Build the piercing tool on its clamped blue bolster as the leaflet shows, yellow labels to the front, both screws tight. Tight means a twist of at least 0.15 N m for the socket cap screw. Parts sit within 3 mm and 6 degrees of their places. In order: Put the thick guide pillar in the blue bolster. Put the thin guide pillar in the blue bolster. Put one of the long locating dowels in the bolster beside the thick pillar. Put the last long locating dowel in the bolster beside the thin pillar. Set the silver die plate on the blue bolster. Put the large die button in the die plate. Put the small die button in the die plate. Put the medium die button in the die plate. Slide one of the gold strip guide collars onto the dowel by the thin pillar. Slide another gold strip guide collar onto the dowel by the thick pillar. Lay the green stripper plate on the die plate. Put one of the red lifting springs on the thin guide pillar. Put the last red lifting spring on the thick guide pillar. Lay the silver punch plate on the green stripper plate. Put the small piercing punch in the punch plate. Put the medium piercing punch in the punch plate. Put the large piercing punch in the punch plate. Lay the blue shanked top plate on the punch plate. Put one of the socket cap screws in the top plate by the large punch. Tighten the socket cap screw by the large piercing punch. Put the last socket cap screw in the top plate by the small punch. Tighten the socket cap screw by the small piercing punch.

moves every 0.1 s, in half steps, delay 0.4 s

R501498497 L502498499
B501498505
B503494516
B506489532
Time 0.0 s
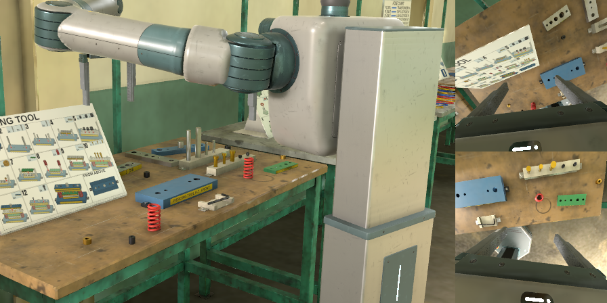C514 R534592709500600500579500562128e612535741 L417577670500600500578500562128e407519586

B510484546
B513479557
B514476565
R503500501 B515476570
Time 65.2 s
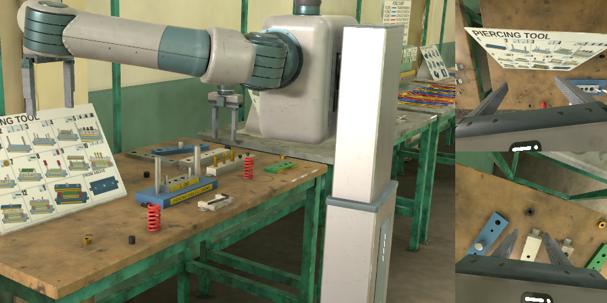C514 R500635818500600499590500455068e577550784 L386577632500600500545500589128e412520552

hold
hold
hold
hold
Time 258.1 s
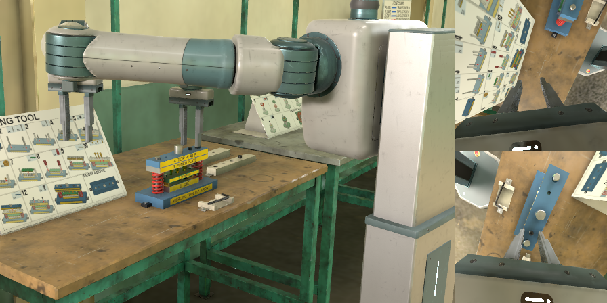C514 R474612697500600500407500536037e553555726 L404594626500600500598500481049e425530544

R555520598500418500500
R554530600500418500500
R553536599500418500500
R553540599501418502500
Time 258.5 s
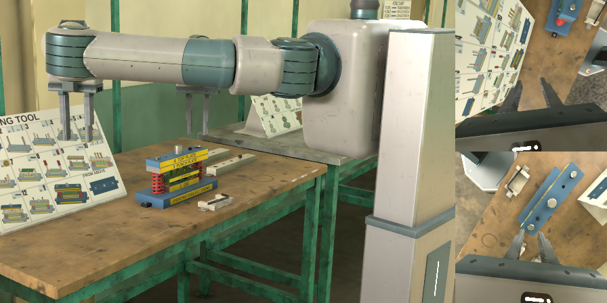C514 R479606708500600500400500505037e559550731 L404594626500600500598500481049e425530544

R553540599501416502500
R553540599501416502500
R555542598502418499500
R555542598502418499500
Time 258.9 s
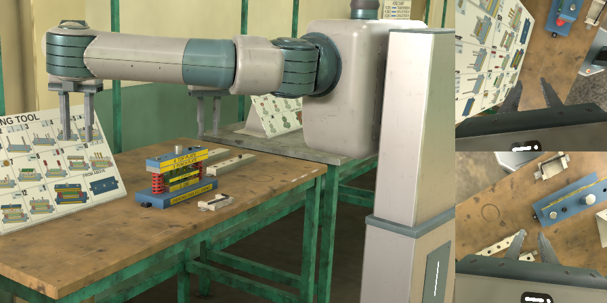C514 R487611724500600499408500461037e570550737 L404594626500600500598500481049e425530543

R553542599500418500500
R553542599501416502500
R553542599501416502500
R553542599501418502500
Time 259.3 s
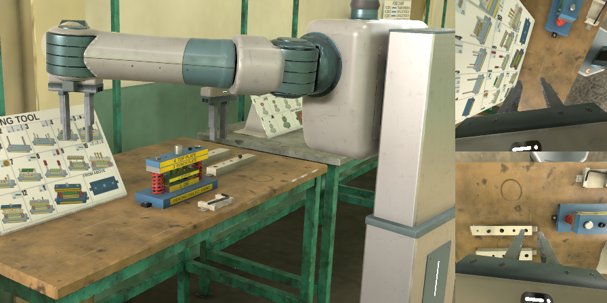C514 R495618739500600500434500425037e580552741 L404594626500600500598500481049e425530543

R552540597501418502500
R551540595500420500500
R546536584502426499500
R539530570503440501500
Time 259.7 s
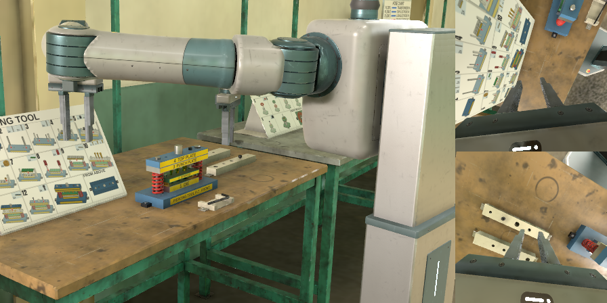C514 R504625755500600499474499403037e587553743 L404594627500600500598500481049e425530543

R530520550503456501500
R519512533501472502500
R512506519500484500500
R506502508500492500500
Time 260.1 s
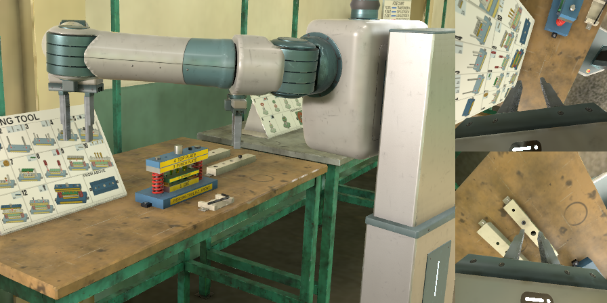C514 R511631770500600499517499401037e592555744 L405594627500600500598500481049e425530543

hold
hold
hold
hold
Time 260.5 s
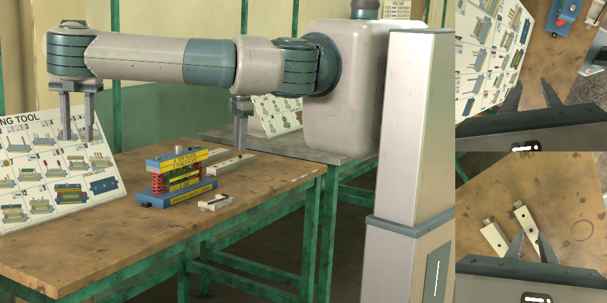C514 R514634775500600499532500405037e593556744 L405594627500600500598500481049e425530543

hold
hold
R501498497
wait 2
R501508497
R504520498
R504534498
R504538498
R501532497
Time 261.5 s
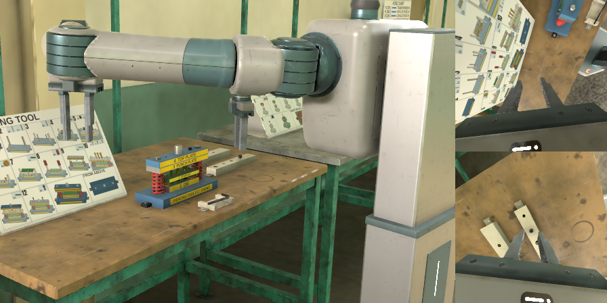C514 R514634775500600500533500406037e593556744 L405594627500600500598500481049e425530543

R502522499
R502510499
hold
hold
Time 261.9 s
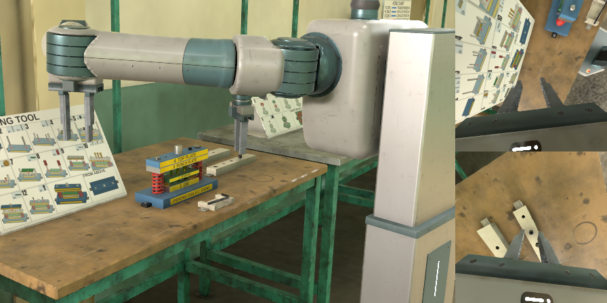C514 R514638775500600500533500406037e593558743 L405594627500600500598500481049e425530543

hold
R502498499500500500463
hold
hold
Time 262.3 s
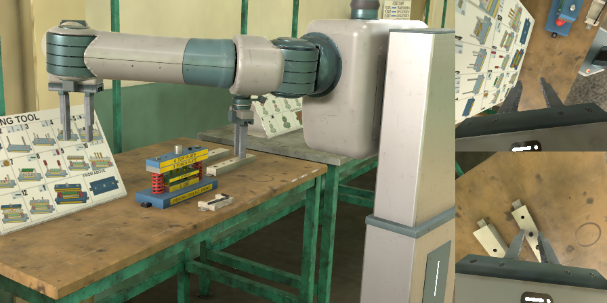C514 R514641775500600500533500406037e592559743 L405594627500600500598500481049e425530543

hold
R502496499
R502484499
R502466499
R501442497
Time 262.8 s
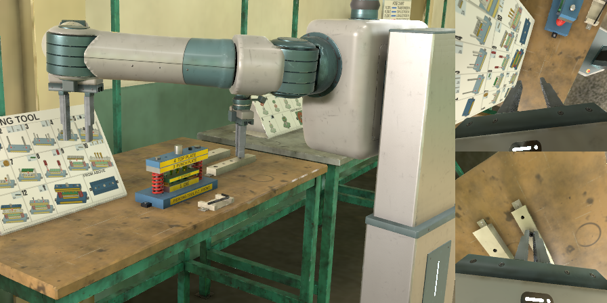C514 R514641775500600500533500406011e592559743 L405594627500600500598500481049e425530543

R501424493500496500500
R488414472500480500500
R476414449500462500500
R461420425500444500500
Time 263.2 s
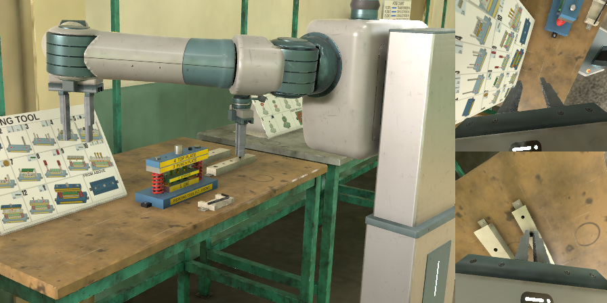C514 R514639775500600500533500406011e592558743 L404594627500600500598500481049e425530543

R452432408500432500500 L502498499
R446442400500424500500
R445452393499422498500e450474490
R445456393499420498500
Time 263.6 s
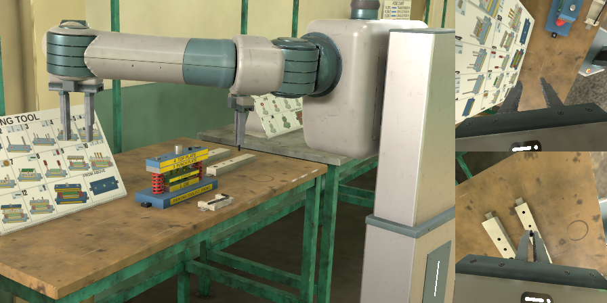C514 R512627772500600500541500409011e593553745 L405594627500600500598500481049e425530543

R444460392499420498500
R442462393498420501500
R441464391498418501500
R444464392498418501500
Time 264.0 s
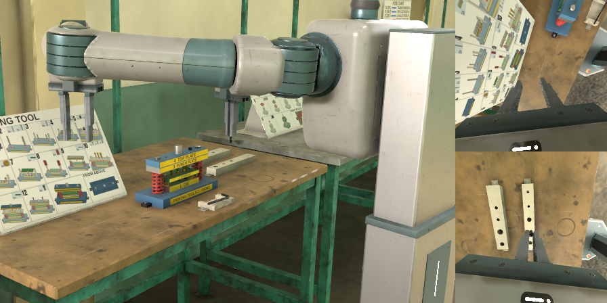C514 R504617757500600500573500431011e589548744 L405594627500600500598500481049e425530544

R444462392500418500500
R444464392500420500500
R442464393500420500500
R442464393498420501500
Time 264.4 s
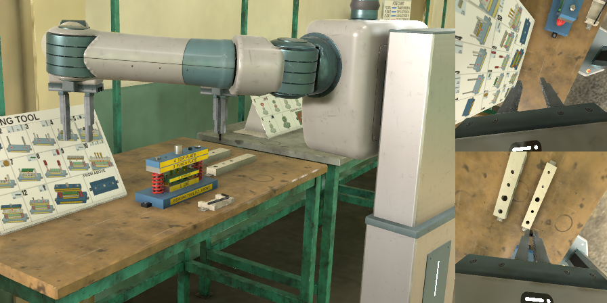C514 R494612740500600500595500470011e580545742 L404594627500600500598500481049e425530544

R444464392498418501500
R444462392498418501500
R445462393500418500500
R443462394500420500500
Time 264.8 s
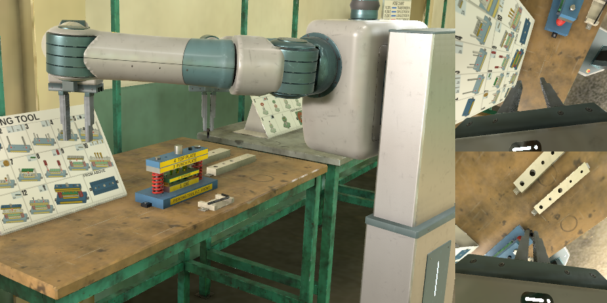C514 R485606723500600500599500514011e569542738 L404594627500600500598500481049e425530544

R444466392501420502500
R444472392499418503500
R444478392499418503500
R445490393500418500500
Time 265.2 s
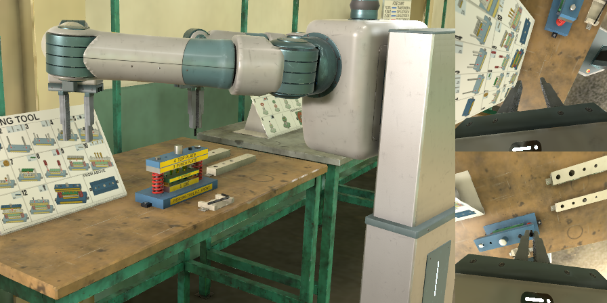C514 R475600706500600500583500556011e557538731 L404594626500600500598500481049e425530544

R447506397500424500500
R457528417501438502500
R470542441499456503500
R485542467499474503500
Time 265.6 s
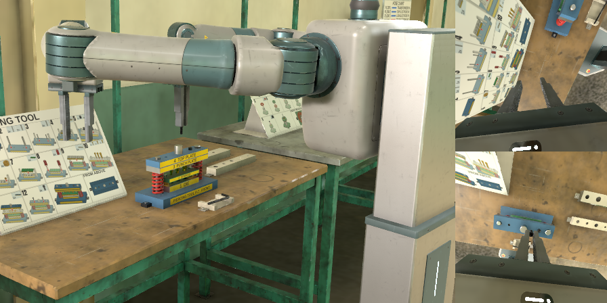C514 R466596689500600500550500587011e544535722 L404594626500600500598500481049e425530544

R494530485
R501516493
R503508496500498500500
R504502498
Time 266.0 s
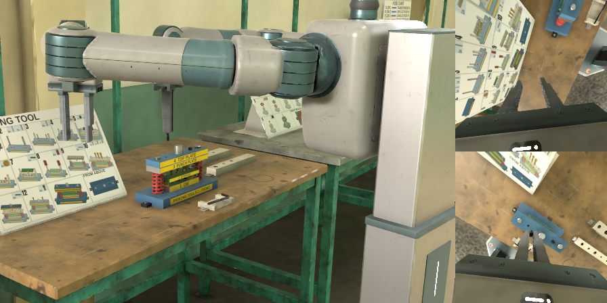C514 R458599675500600500515500599011e535537712 L404594626500600500598500481049e425530544

hold
R503498501
hold
hold
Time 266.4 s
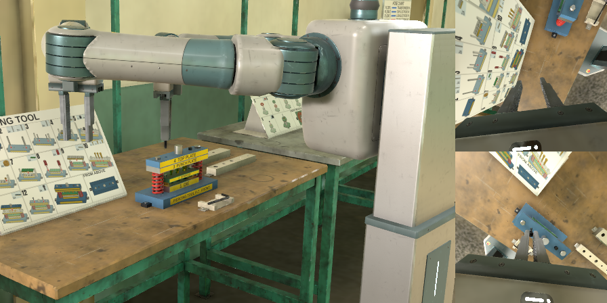C514 R457603673500600500510500600011e534539711 L405594627500600500598500481049e425530544

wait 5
R505498502
hold
hold
hold
hold
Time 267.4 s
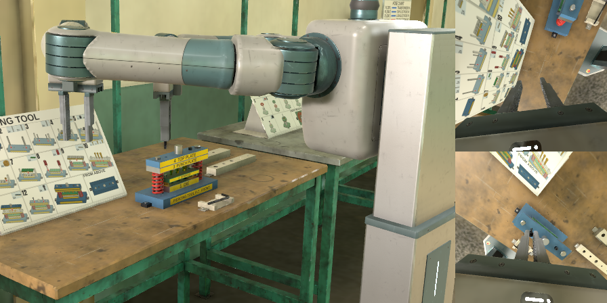C514 R456603673500600500510500600011e533539710 L404594626500600500598500481049e425530544

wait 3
R503508501
R503518501502500499500
R504528500
R504532500
R504530500500500500500
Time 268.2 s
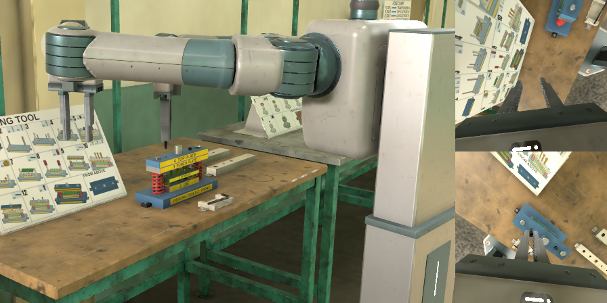C514 R457603673500600500510500600011e534539711 L404594626500600500598500481049e425530544

R504526500
R503526501
R503526501
R502524499
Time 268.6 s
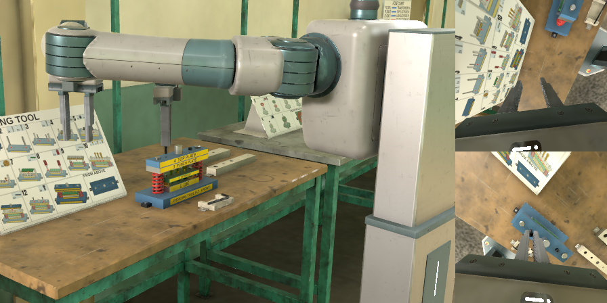C514 R457608673500600500510500600011e533541710 L404594626500600500598500481049e425530544

R502518499
hold
hold
hold
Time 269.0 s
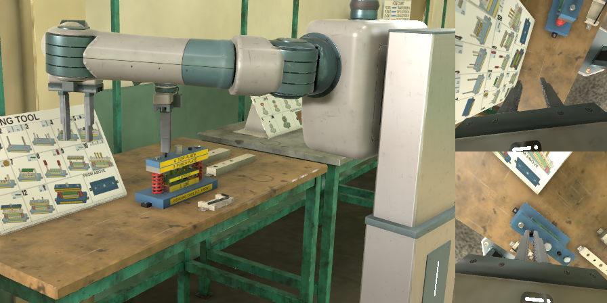C514 R457613673501600500509500600011e534544710 L404594627500600500598500481049e425530544

R503500501500532500500
R503500501499566503500
R503500501499604503500
R503500501499628503500
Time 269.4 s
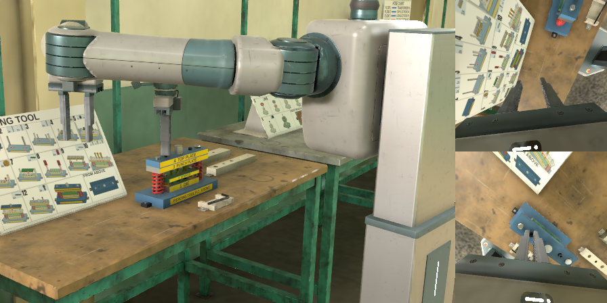C514 R457614673501600500509500600011e533545710 L405594626500600500598500481049e425530544

R503500501500642500500
R503500501500650500500
R503500501500652500500
R503500501500652500500
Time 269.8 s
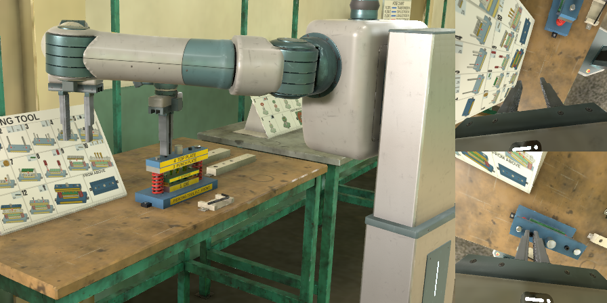C514 R457614673500600500544500590010e534546710 L404594626500600500598500481049e425530544

R503500501500652500500
R503500501500652500500
R503500501500652500500e499522494
R503500501500654500500
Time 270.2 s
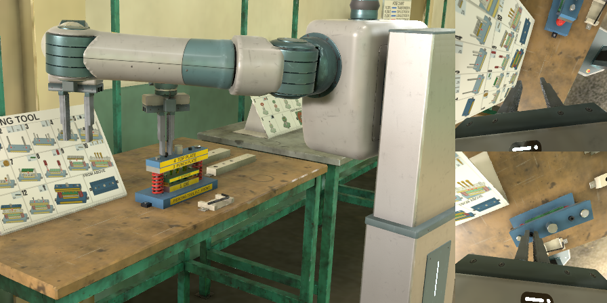C514 R457614673500600500595500530010e534547710 L404594626500600500598500481049e425530544

R503500501500654500500
R503500501500654500500
R503500501500652500500
R503500501500652500500
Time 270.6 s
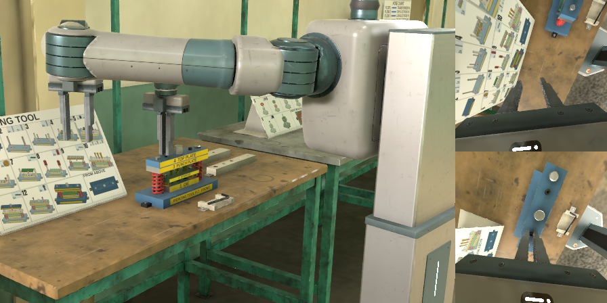C514 R457614673500600500587500450010e534549710 L404594626500600500598500481049e425530544

R503500501500652500500
R503500501500652500500
R503500501500652500500
R503500501500652500500e496528488
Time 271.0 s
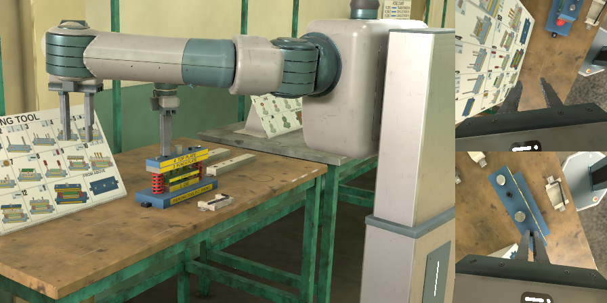C514 R457614673500600500521500402010e534552709 L404594626500600500598500481049e425530544

R503500501500654500500
R503500501500654500500
R502500499500654500500
R502500499500650500500
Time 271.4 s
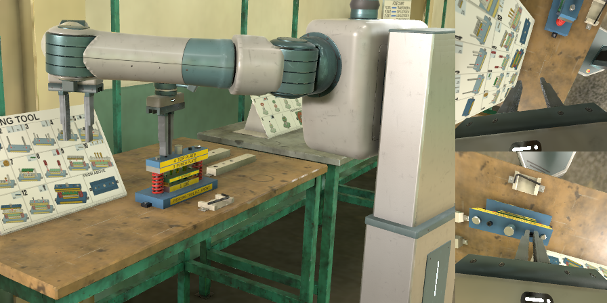C514 R457614673500600500443500418010e534554709 L404594626500600500598500481049e425530544

R502500499500638500500
R502500499500620500500
R502500499500582500500
R502500499500546500500
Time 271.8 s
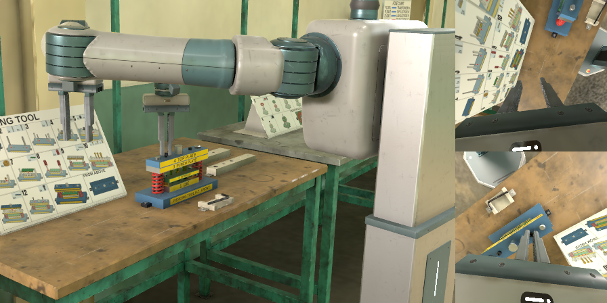C514 R457614673500600500401500488010e534558708 L404594626500600500598500481049e425530544

hold
hold
hold
hold
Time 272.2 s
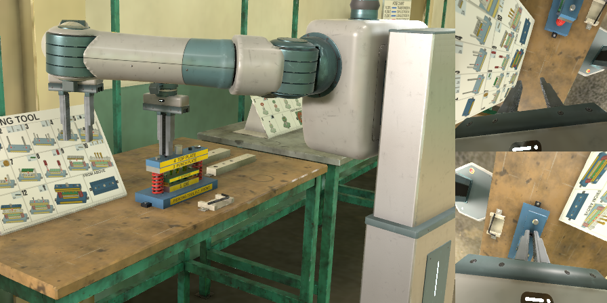C514 R457614673500600500411500546010e534561706 L405594627500600500598500481049e425530544

R502500499500500500510
R502500499500500500508
hold
hold
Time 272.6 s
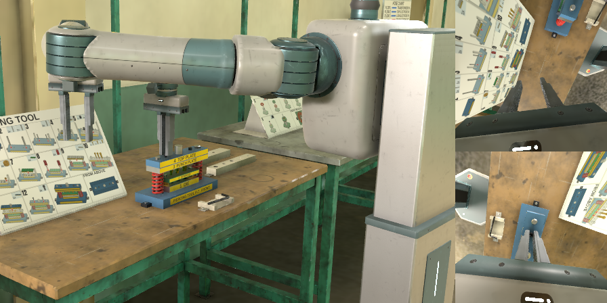C514 R457614673500600500414500551010e534562706 L405594627500600500598500481049e425530544

R504496500500496500500
R505496502500468500500
R503498501500434500500
R503498501498398501500
R503498501498374501500
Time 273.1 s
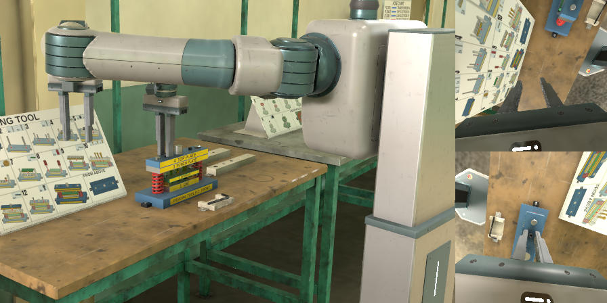C514 R456615673500600500414500551018e534562706 L404594626500600500598500481049e425530544

R504498500498360501500
R504498500501354502500
R504496498501352502500
R502498499500350500500
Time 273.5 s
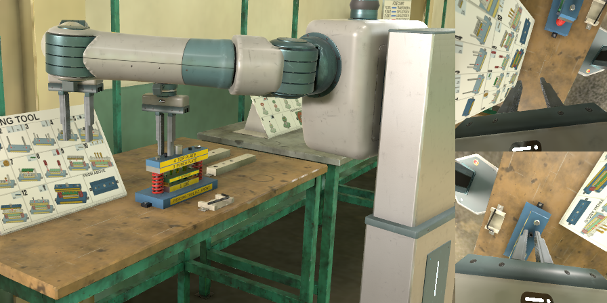C514 R457615673500600500403500524018e534560707 L404594626500600500598500481049e425530544

R502498499500350500500
R503498501500350500500e497490499
R504498500500350500500
R504498500498348501500
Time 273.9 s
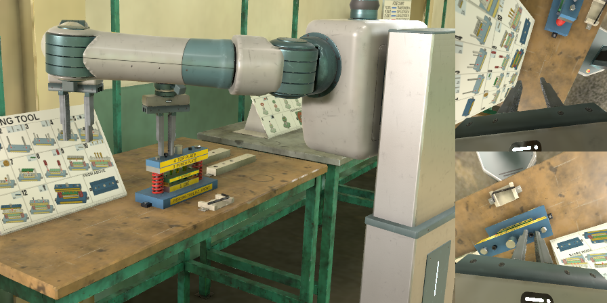C514 R457615673500600500414500449018e534556708 L404594627500600500598500481049e425530544

R503498501498348501500
R503498501500350500500
R503496501500350500500
R504498498500350500500
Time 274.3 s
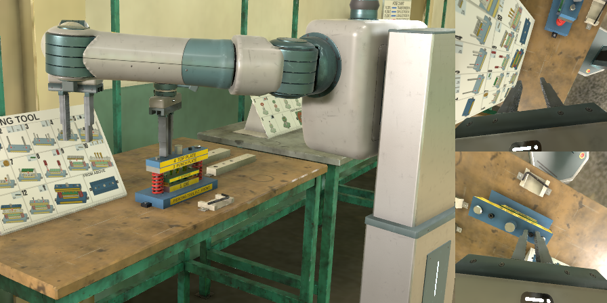C514 R457615673500600500479500402018e534554709 L404594626500600500598500481049e425530544

R502498499500350500500
R503498501500350500500
R503498501500350500500
R503498501498350501500
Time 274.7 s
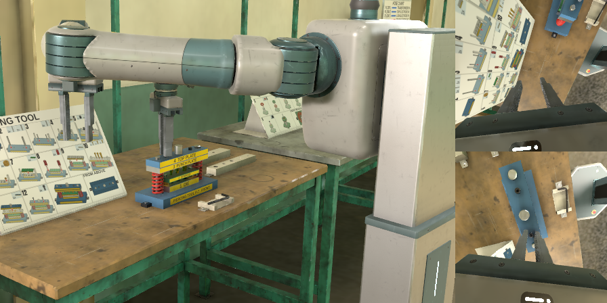C514 R457615673500600500558500419018e534551709 L404594627500600500598500481049e425530544

R504498500500348500500
R504498500500348500500
R504496500500348500500
R502496499500352500500
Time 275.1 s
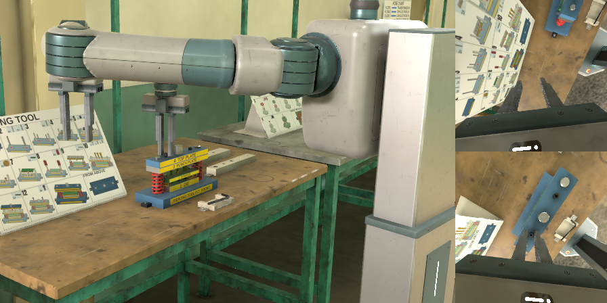C514 R457615673500600500599500487018e534548710 L404594626500600500598500481049e425530544

R503498501500364500500
R504498500500382500500
R504498500500420500500
R504498498500456500500
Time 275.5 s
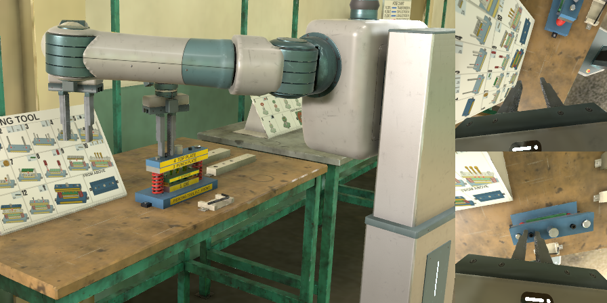C514 R457615673500600500576500565018e534546710 L404594626500600500598500481049e425530544

R502498499
hold
hold
hold
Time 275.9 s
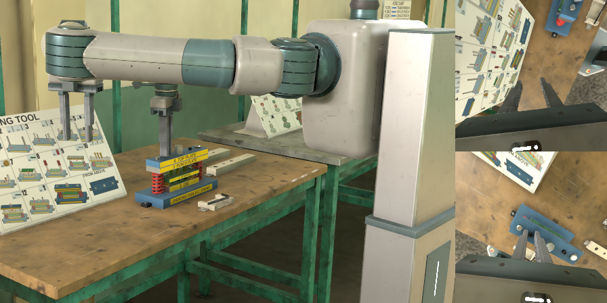C514 R457615673500600500519500598018e534545710 L404594626500600500598500481049e425530544

hold
R504498500500500500482
hold
hold
hold
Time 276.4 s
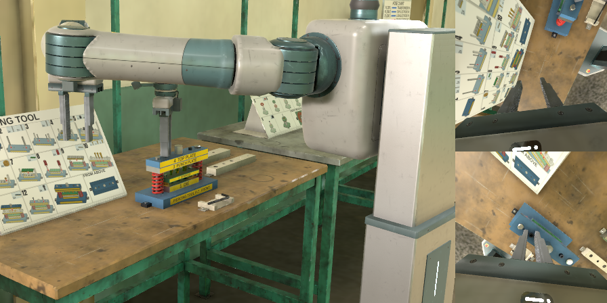C514 R457615673500600500512500599018e534545710 L404594626500600500598500481049e425530544

R504498500500516500500
R504498500500548500500
R504498500500584500500e501514497
R504498500500616500500
R504498500500634500500
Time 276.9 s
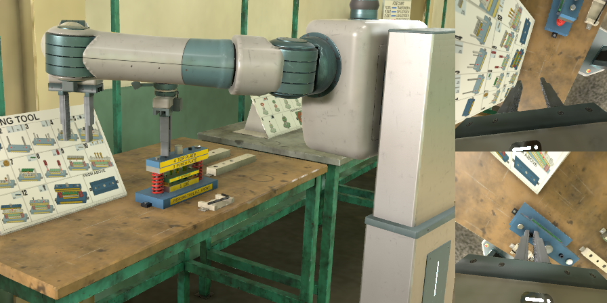C514 R457615673500600500512500599011e534545710 L404594627500600500598500481049e425530544

R504498500500644500500
R504498500500648500500
R504498500500650500500
R502498499500650500500
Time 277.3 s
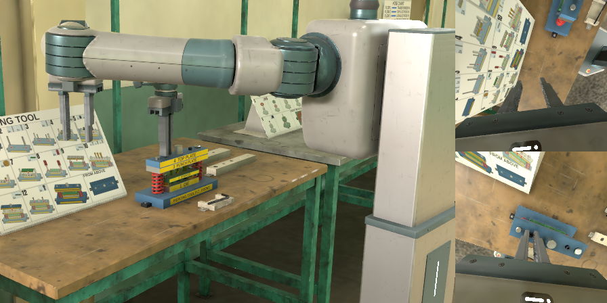C514 R457615673500600500547500588011e534546710 L404594626500600500598500481049e425530544

R502498499500650500500
R502498499500650500500
R502498499500650500500e499520494
R502498499500652500500
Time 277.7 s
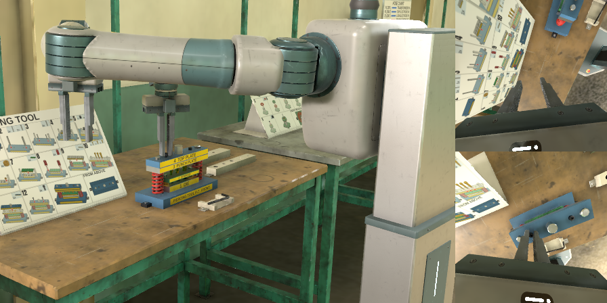C514 R457615673500600500596500528011e534547710 L404594626500600500598500481049e425530544

R503498501500652500500
R503498501500652500500
R503498501500650500500
R503498501500650500500
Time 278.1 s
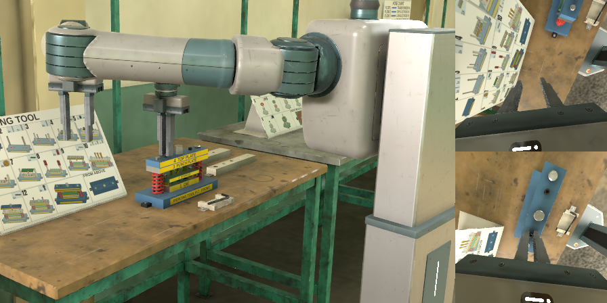C514 R457615673500600500586500449011e534549710 L405594627500600500598500481049e425530544

R503498501500650500500
R503498501500650500500e497524490
R503498501500650500500
R503498501500650500500
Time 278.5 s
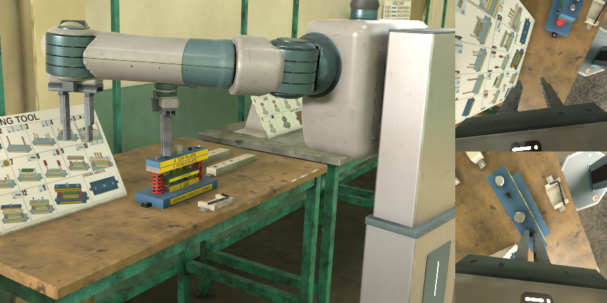C514 R457615673500600500520500402011e534552709 L404594626500600500598500481049e425530544

R503498501500652500500
R503498501500652500500
R503498501502652499500
R503498501502642499500
